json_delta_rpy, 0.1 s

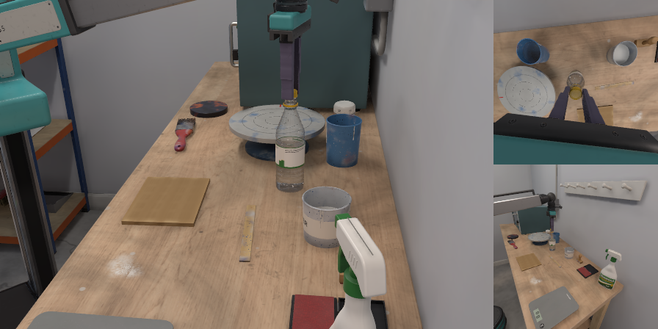R 657 572 229, 0 0 -100, 52 -86 0, 31. Camera 1464 -141 572, -73 53 -43, 60 80 -3

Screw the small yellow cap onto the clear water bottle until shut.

{"arm": {"grip": 0.00}}
